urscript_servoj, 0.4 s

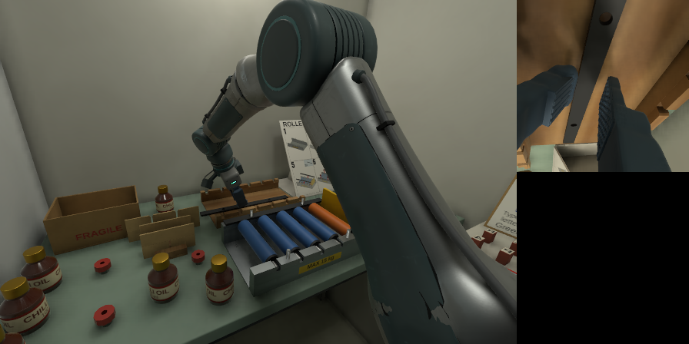R joints -3 34 86 -32 51 117, 691 -67 33, 23 -40 -89, 96 -3 27, 25. Torso joints 22. Base. Camera 60 212 377, 82 -46 -34, -48 -88 3
servoj([-0.0540, 0.5957, 1.5053, -0.5612, 0.8916, 2.0423])
rq_move(184)
set_torso([0.022])
set_base([0.000, 0.000, 0.0000])

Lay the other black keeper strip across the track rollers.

servoj([-0.0563, 0.6247, 1.5172, -0.5800, 0.8619, 2.0783])
set_base([0.000, 0.000, -0.0002])
